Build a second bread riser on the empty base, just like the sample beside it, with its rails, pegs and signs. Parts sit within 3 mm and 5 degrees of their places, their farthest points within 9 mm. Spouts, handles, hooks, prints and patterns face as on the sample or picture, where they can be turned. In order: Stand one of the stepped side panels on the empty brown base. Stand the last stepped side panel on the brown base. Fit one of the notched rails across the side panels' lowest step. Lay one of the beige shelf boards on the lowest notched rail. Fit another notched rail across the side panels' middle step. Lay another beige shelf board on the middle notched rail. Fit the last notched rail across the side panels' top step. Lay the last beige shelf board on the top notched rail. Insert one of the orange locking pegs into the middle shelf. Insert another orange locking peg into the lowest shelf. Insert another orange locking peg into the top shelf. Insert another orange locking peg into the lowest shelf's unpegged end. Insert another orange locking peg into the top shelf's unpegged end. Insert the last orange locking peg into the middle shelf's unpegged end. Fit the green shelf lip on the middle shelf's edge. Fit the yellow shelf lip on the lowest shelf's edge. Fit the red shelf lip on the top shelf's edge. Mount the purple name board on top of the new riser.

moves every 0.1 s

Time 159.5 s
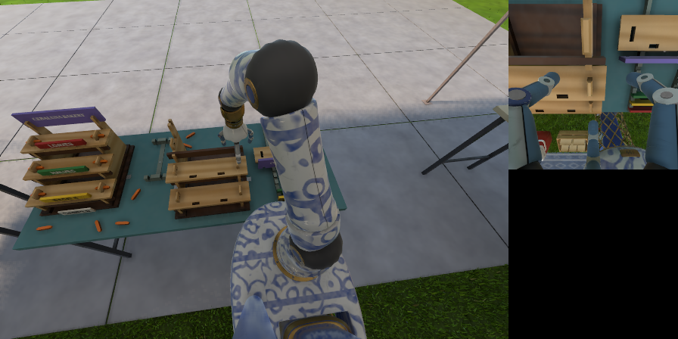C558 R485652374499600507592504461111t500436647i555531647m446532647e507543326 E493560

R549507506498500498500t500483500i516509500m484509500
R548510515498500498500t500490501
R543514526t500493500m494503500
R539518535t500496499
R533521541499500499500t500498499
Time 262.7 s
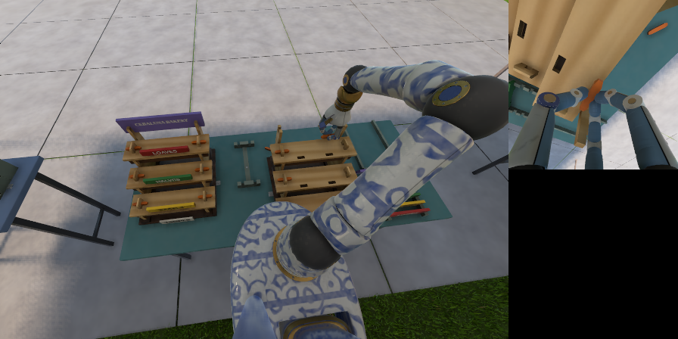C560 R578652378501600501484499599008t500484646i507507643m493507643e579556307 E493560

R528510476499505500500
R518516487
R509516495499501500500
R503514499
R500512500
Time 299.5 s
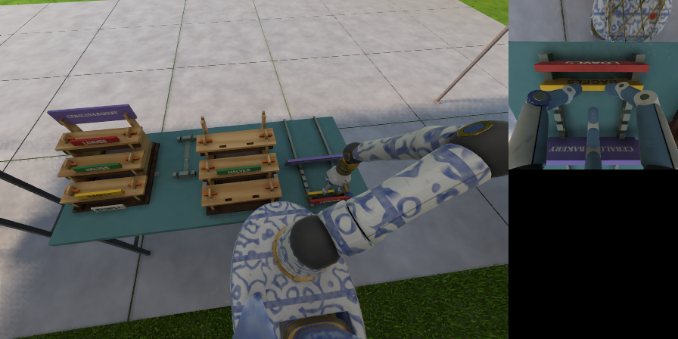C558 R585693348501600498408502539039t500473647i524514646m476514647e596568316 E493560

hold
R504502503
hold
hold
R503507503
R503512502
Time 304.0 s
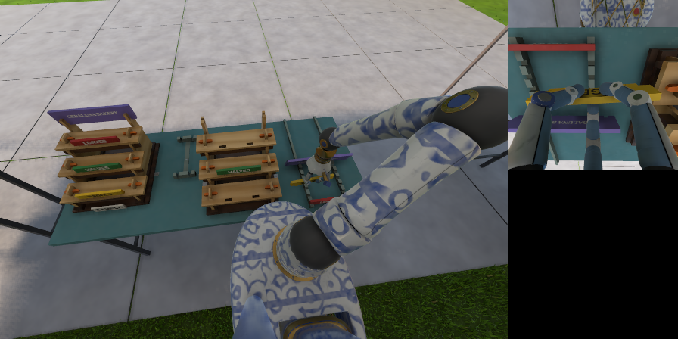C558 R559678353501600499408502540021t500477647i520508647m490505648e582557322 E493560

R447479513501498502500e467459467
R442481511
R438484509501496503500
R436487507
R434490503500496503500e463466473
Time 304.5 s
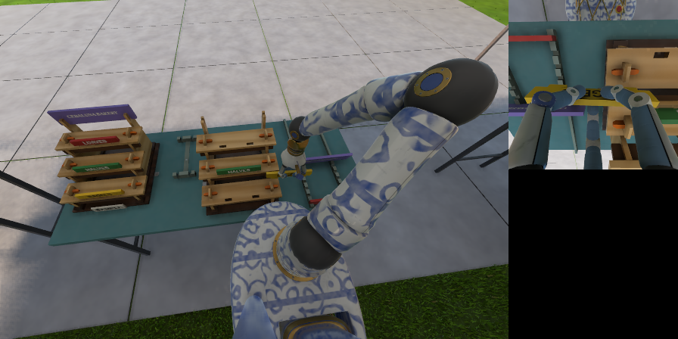C558 R533668354502600499409502541021t500478647i517512647m488506649e568550327 E493560

R435493500500498503500e464468473
R439496497500500503500e464468471
R441499492e463469472
R440502488500498503500e461470474
R444506485e460472475
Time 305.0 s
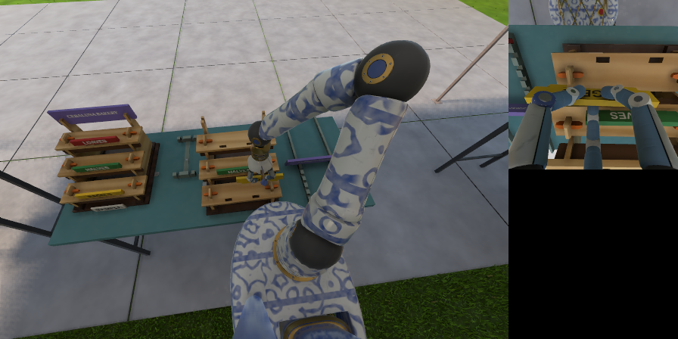C558 R503668347502600499408502539021t500478647i517512647m488506649e551549337 E493560

R452512483500501503500e460475475
R457516480500501502500e457477477
R468520483
R477520488
R484515495
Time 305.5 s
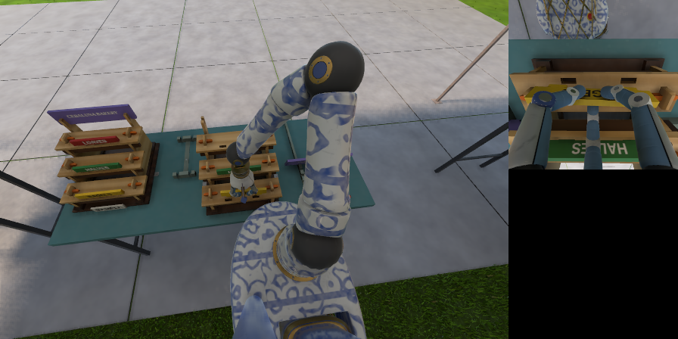C558 R487679337501600499408501540021t500479647i517512647m488506649e532554346 E493560

R489509500
R493503503
hold
hold
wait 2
R494498503
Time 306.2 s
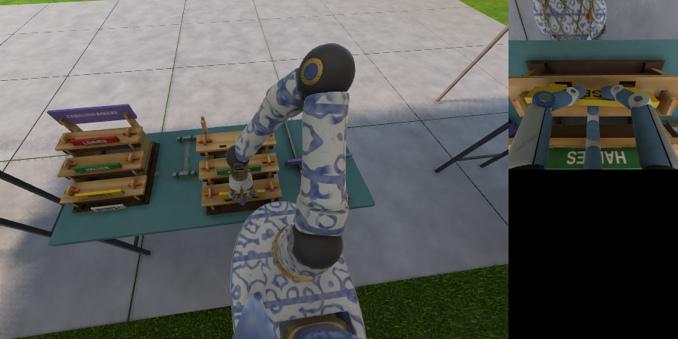C558 R487681337500600499408501540021t500478647i517512647m488506649e529556347 E493560

R493498503
R491497503
hold
hold
hold
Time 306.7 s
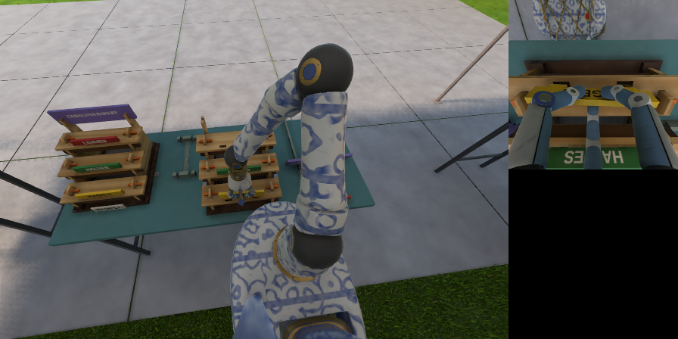C558 R486681337500600499408501540021t500478647i517512647m488506649e528556347 E493560

R495498503500497501500
R495498502500494501500
R494500502
R494502503
R494503504
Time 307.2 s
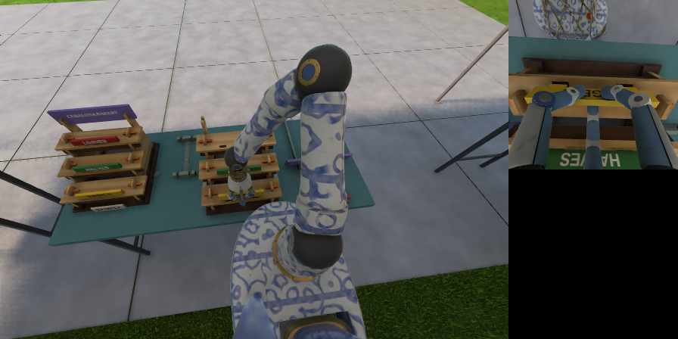C558 R486682336500600499406500535021t500478647i517512647m488506649e528556348 E493560

R495504504
R495503503
R495502503500499500500
R496502503
R495503502500499500500
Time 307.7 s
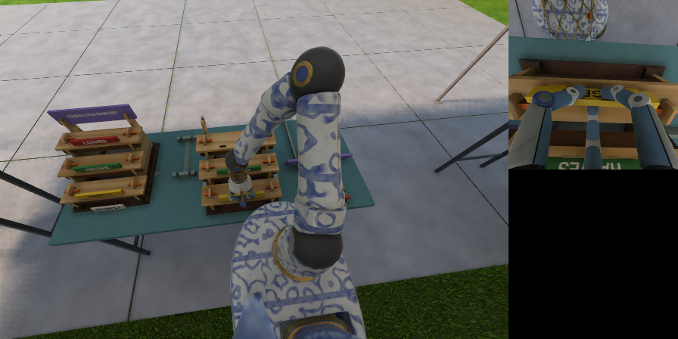C558 R486685336500600499406500535021t500478647i516511646m488506649e526558349 E493560

R495503502500498500500
R495503503t500501500i502499500
Ri504498501
Rt500502500i505498501
Rt500503499
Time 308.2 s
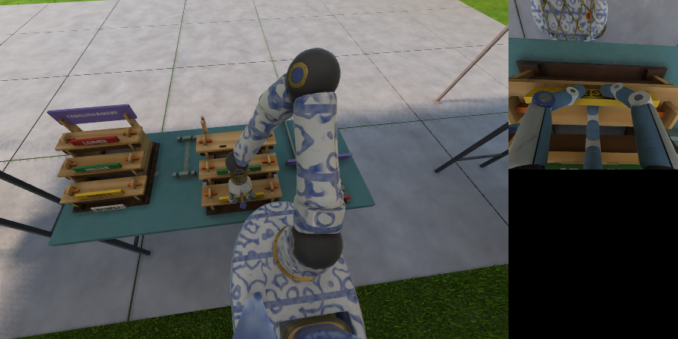C558 R486687336500600499406500535022t500478647i519510647m489506648e525559350 E493560

Rt500505499i499500500
R495499504t500504499m510495495
R495498505t500501500i499500500m504498499
R494497505500498500500t500499500i501500500m499500500
R494492504501499500500t500498500i503501500m499501500
R495486505500500501500t500498499i503501500m499501499
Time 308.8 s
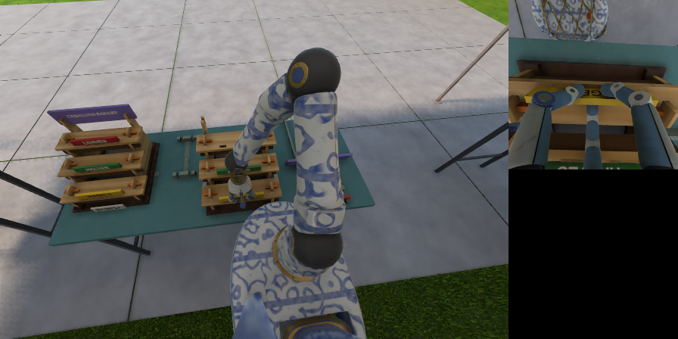C558 R485686336500600499406501535024t500477648i520509647m487506649e525558349 E493560

R499477507t500498499i503502500m499501499
R505470510t500495500i505503500m495503499
R512465517t500494500i505504500m490507499
R518464525500500501500t500498500i502503500m490507499e536456439
R527471528500500502500t500501500i498501500
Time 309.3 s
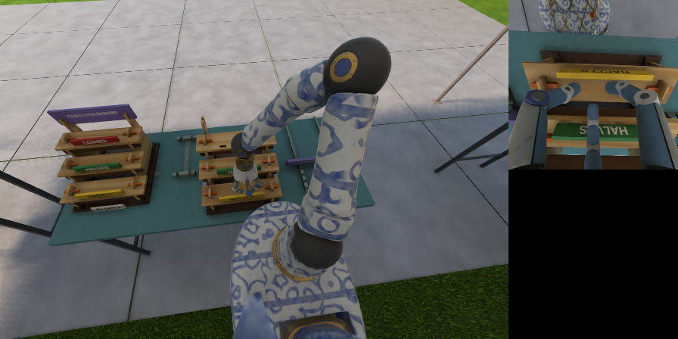C558 R493670342500600499407500536040t500470647i526514647m479512647e541550340 E493560

R540481528499502501500
R545490526m499500500
R541497523500500501500
R543503521500500501500
R545507519500500501500
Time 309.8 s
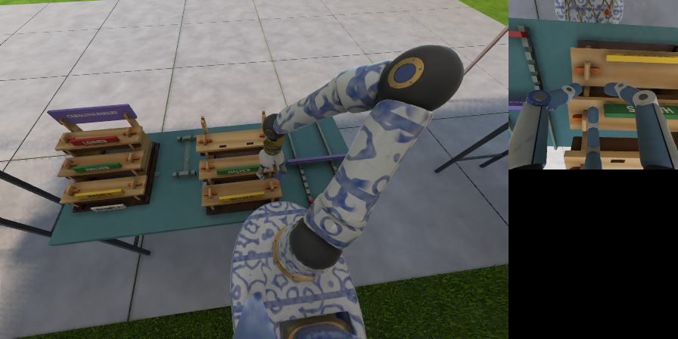C558 R518665352500600498406501535039t500472647i524513647m476514647e560549331 E493560

R541510516501499502500e518477445
R540514513502499502500e516478446
R543517509502499501500e514478446
R543518505502499501500e512479447
R546519501502501500500e512479446
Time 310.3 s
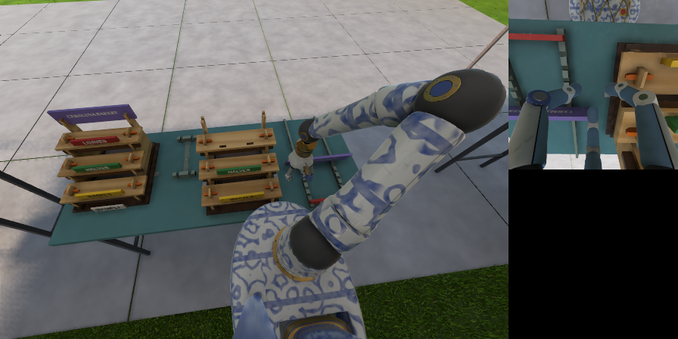C558 R545674354500600498407501537039t500472647i524513647m476514647e576554326 E493560

R547520497
R548521492501501500500
R549522488
R546522486501501499500
R545522484e509485448
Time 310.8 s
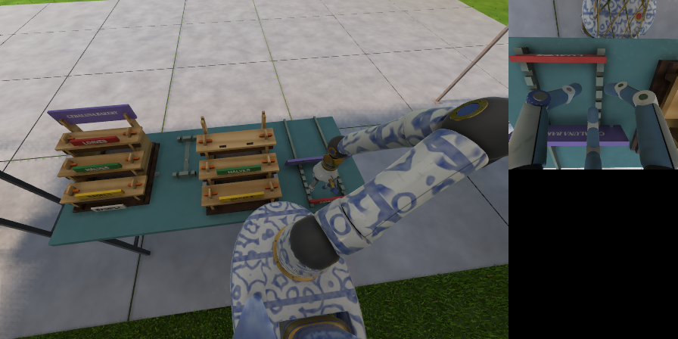C558 R570685346500600498408501539039t500472647i524513647m476514647e588560318 E493560

R541521484500500499500e509486448
R536519485e506486451
R526514490
R517509495
R510505500
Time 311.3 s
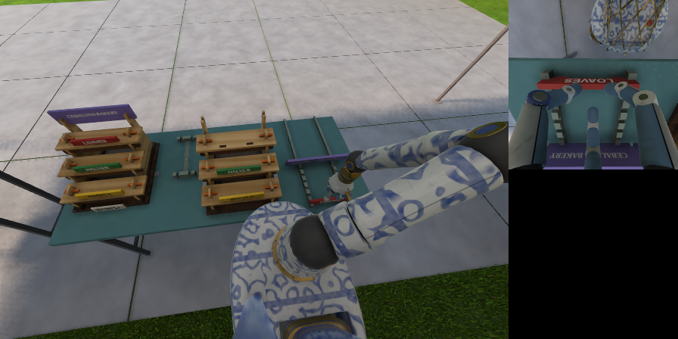C558 R585692338500600498408501539039t500472647i524513647m476514647e595565311 E493560

R506503502
hold
hold
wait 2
R505503503
R507504503
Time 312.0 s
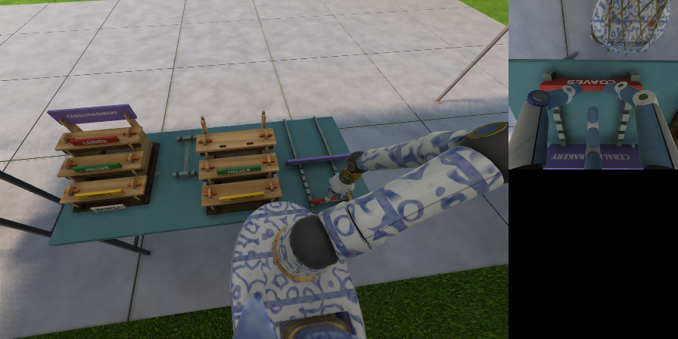C558 R586693338501600498408502539039t500472647i524513647m476514647e595565311 E493560

hold
hold
R504502503
hold
hold
R503505502
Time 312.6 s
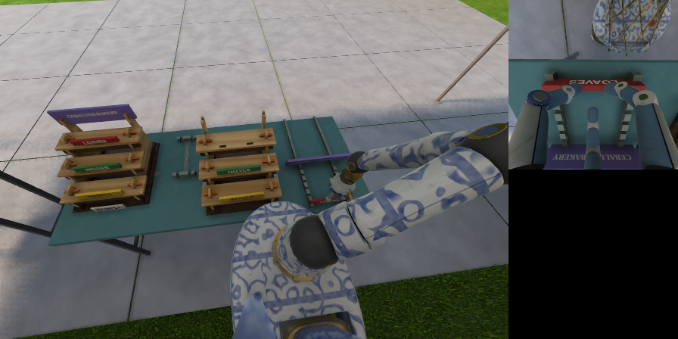C558 R587693338501600498408502539039t500472647i524513647m476514647e595565311 E493560

R503510502
R504514503500501500500
R504516504
R504517503
R505517503
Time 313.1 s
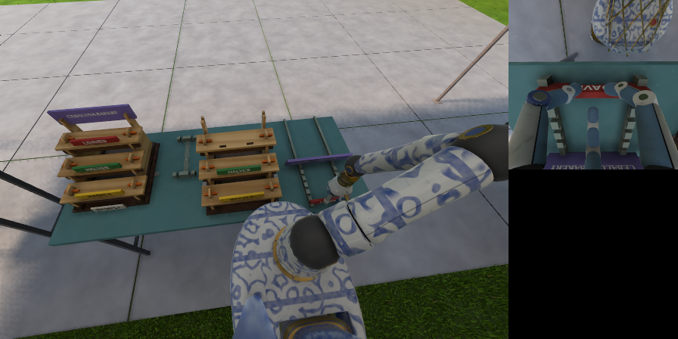C558 R587699338501600498408502539039t500472647i524513647m476514647e597570315 E493560

R506513503
R506508504e500483469
R505506503
hold
hold
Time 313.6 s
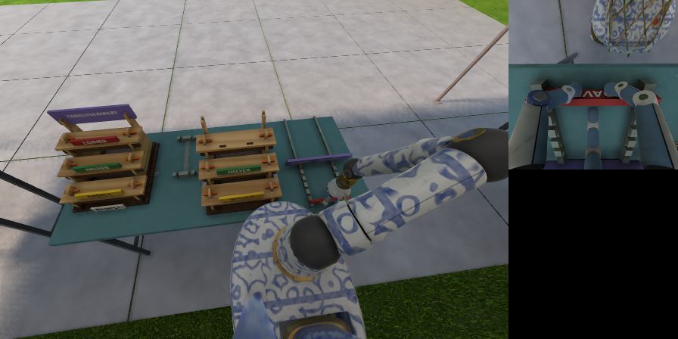C558 R587703338501600498408502540039t500472647i524513647m476514647e599573316 E493560

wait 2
Rt500503500i499500500m501500500
Rt500507500i494497500m508496502
hold
Rm509495500
Rm512493497
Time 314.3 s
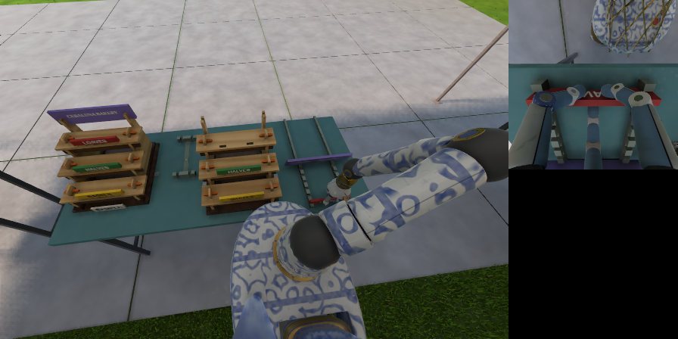C558 R587703338501600498408502540025t500479647i519511647m484509649e599573316 E493560

Rt500501499m512493496
Ri499500499
Rt500502498i498500498m513492495
Rt500503498i497501497
Rt500504498i496501498m513493494
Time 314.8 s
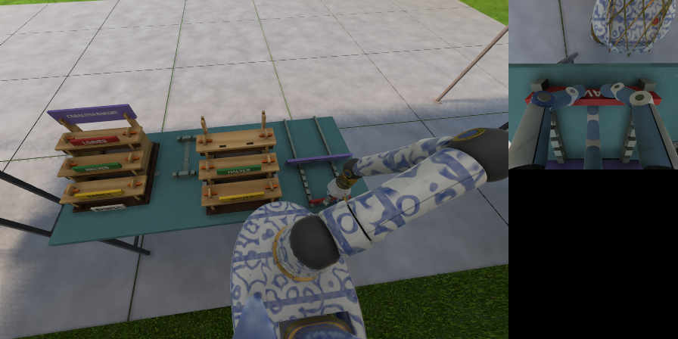C558 R587703338501600498408502540021t500478646i519510646m489506648e599573316 E493560

Rt500505499i495502499
Rt500506499i494502500
hold
R505501503
R505497503
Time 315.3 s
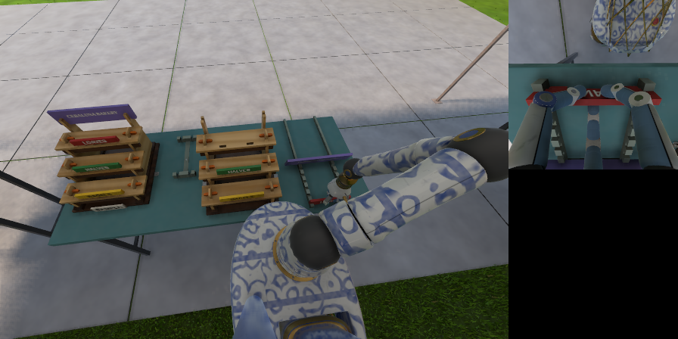C558 R587703338501600498408502540021t500479647i519511647m489507649e599573316 E493560

R503491503
R499482505
R494474508
R484470514
R474468520
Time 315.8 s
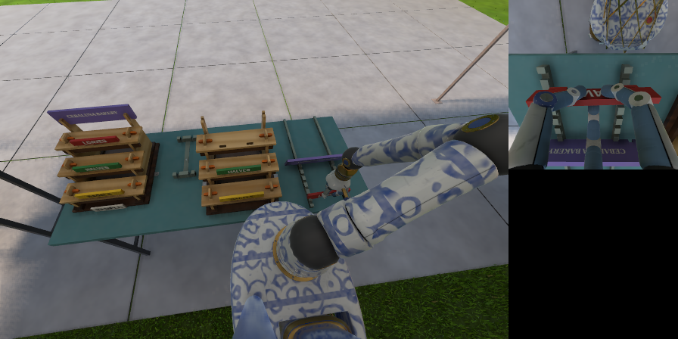C558 R580689342501600498408502540020t500480647i519511647m489507649e593563314 E493560

R467469524501499501500
R461471526e469457467
R455472527500498502500
R449472528500496502500
R443472528501495502500
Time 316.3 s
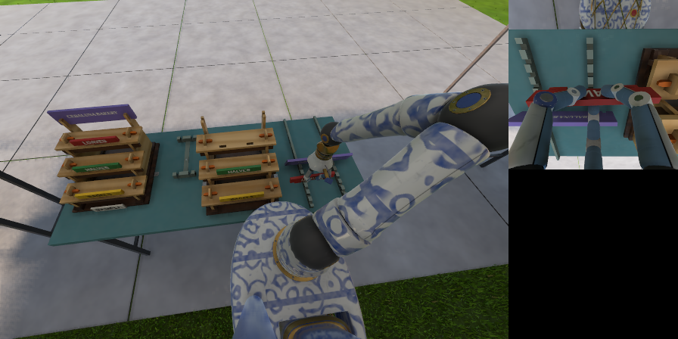C558 R558672353501600498408502540020t500480647i519511647m489507649e580553318 E493560

R435471528501493502500
R435474526
R436477524500494502500
R435479524
R436481524499495502500e469472474
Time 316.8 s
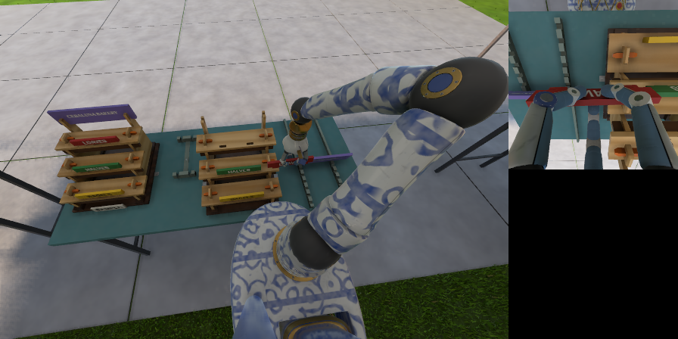C558 R534657363501600499408502540020t500480647i519511647m489507649e568548324 E493560

R437482525499496502500e471474476
R438483525500497502500e471474477
R439484525500497503500
R440483526500498503500
R443483528501499503500
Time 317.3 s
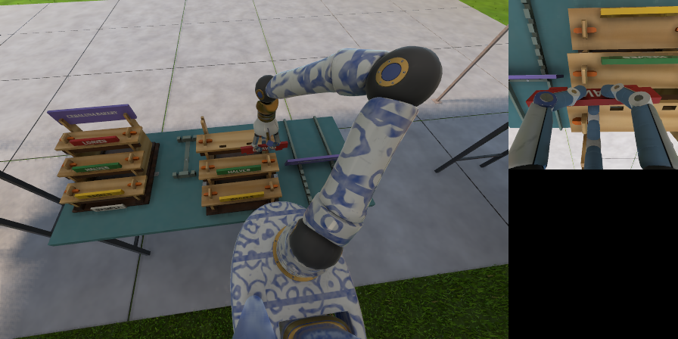C558 R510649373501600498409501540020t500480647i519511647m489507649e556551337 E493560

R444484528501499503500
R444487527e481481484
R447489529501500504500e484483485
R459496530e489481483
R470501526502502504500e495478480
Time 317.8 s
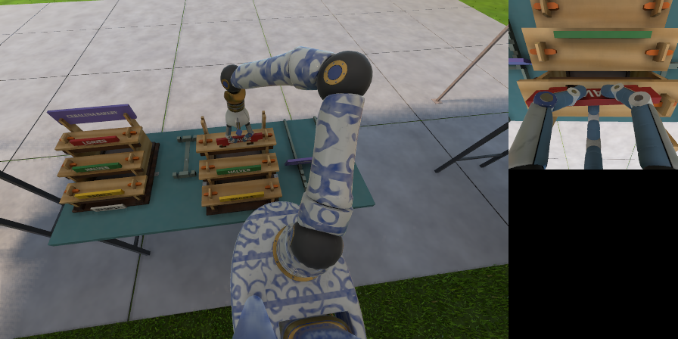C558 R484647383501600497408502539020t500480647i519511647m489507649e540561351 E493560

R481502522
R489501518
R494497515
hold
hold
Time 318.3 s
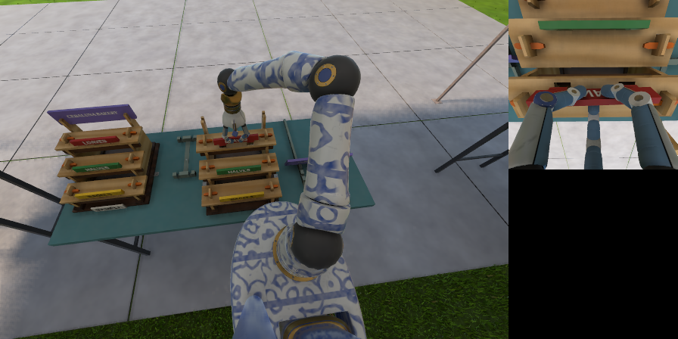C558 R480651386500600498408501540020t500480647i519511647m489507649e537564354 E493560

R495492512502501502500
R495492512
hold
R495494510501502504500
R495496509
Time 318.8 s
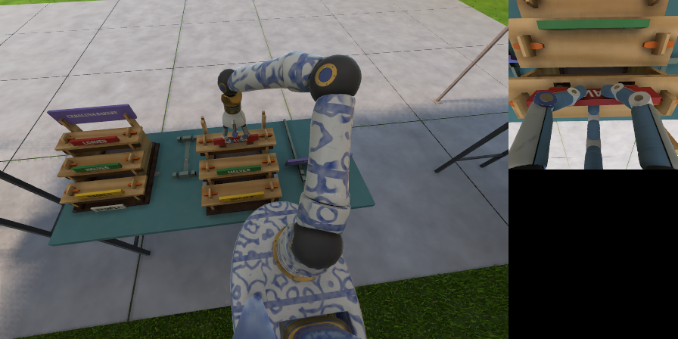C558 R480652386500600499409500541020t500480647i519511647m489507649e538564354 E493560

R495497510502502504500
R495499511
R495499511
R495497511
R495497510501501502500
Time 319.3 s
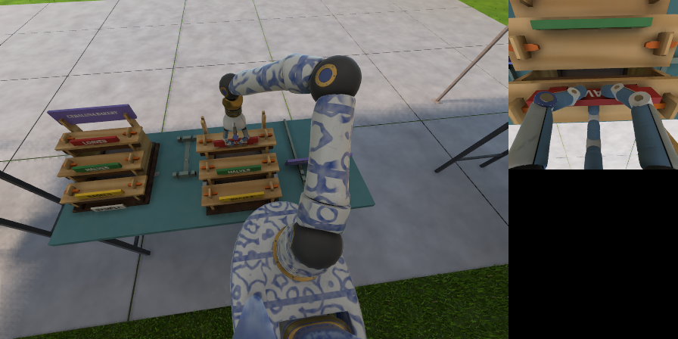C558 R480655386498600500409499541020t500480647i519511647m489507649e538564354 E493560

R495498510t500499500i499500499
R495499511t500498500i498499499
R495499511
Rt500499499i495501499
Rt500502499i494502499
Rt500504499i492503499
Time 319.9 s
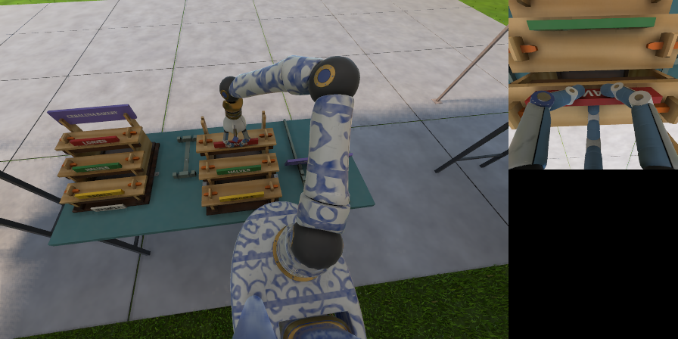C558 R480657385498600500409499542022t500477646i520510647m490506648e538565355 E493560

hold
Rt500501500i499501500m509495496
R495494512t500500499i500500499m503498499
R496492512t500499500m499500500
R496487512502501502500t500498500i501501500
R497481511t500498500i502501500m499500499
R503474510t500497500i502502500m498501499
R513469509t500495500i504503500m494503499
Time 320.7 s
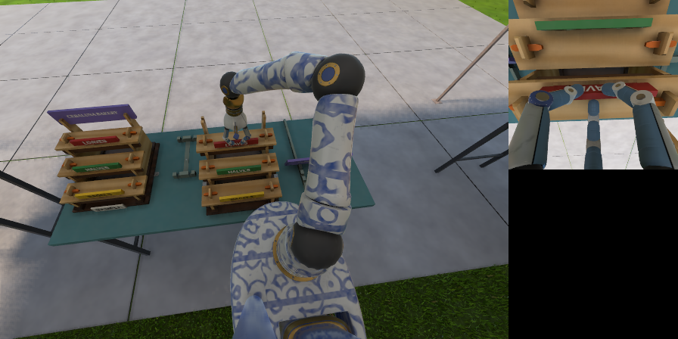C558 R482651386498600501409498542026t500475647i522511647m488508648e539562352 E493560

R528473508500500502500t500490500i508506500m486508499e533451445
R541480507t500491500m484509499e539453440
R548488507t500495500i504503500m488506499e539454437
R548494506501499502500t500501500i501501500e536457436
R545500506501498502500m498501500
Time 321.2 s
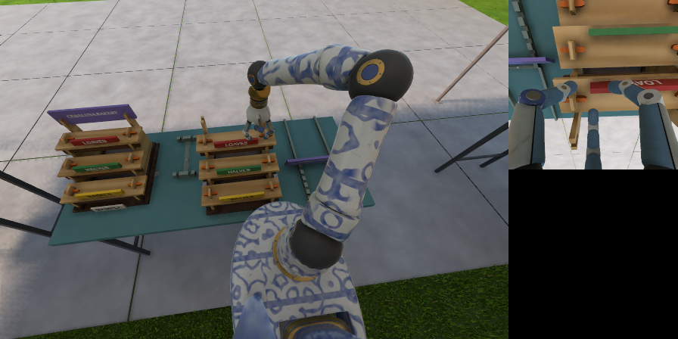C558 R502645386498600501409498542051t500465647i529516647m472516647e554556343 E493560

R544504507501497501500
R543508509
R542513510
R541516511
R542518512502499501500e525477450
